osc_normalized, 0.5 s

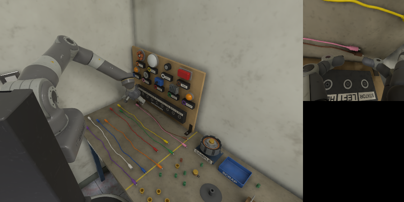R 700 -290 48, 38 -18 -91, 61 79 10, 42, tips 0 -34 158, 30 122 159, 0 32 160, -30 123 159. Base. Camera -367 -329 798, 82 -6 -58, -7 -100 0

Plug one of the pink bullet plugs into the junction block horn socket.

[0.018, 0.009, -0.063, 0.000, 0.000, 0.000, 0.44, 0.000, 0.000, 0.000, 0.000, 0.000, 0.000, 0.000, 0.000, 0.000, 0.000, 0.000, 0.000, 0.000, 0.000, 0.000]
